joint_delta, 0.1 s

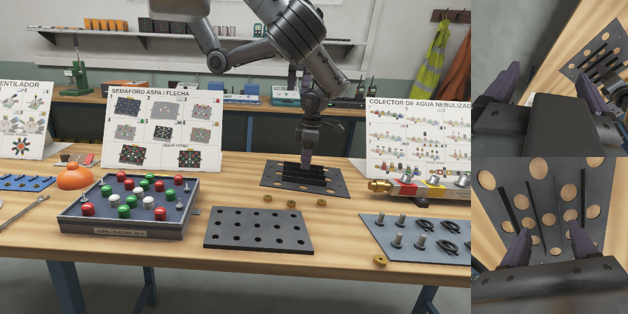R joints 31 46 -62 88 -67 -36 -35, 386 -285 58, 0 0 -100, -51 -86 0, 60. L joints 24 -11 -39 89 16 -115 25, 460 -51 270, 0 0 -100, 0 -100 0, 94. Torso joints 689. Base. Camera -104 -979 399, 30 88 -38, 95 -30 4

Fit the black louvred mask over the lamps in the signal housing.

R492488491468535501469500 B500500500
